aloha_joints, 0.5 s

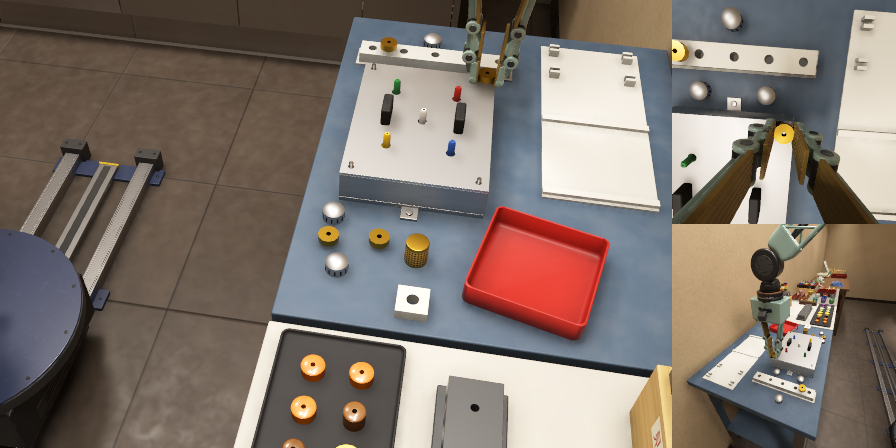R joints -10 62 70 0 48 104, 988 175 77, 0 0 -100, 100 -7 0, 25. Torso joints 227. Camera 916 -806 782, -10 66 -74, 99 17 1
[-0.180, 1.081, 1.223, 0.002, 0.837, 1.817, 0.14, 0.227]

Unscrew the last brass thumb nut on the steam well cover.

[-0.180, 1.082, 1.221, 0.002, 0.839, 1.184, 0.08, 0.227]
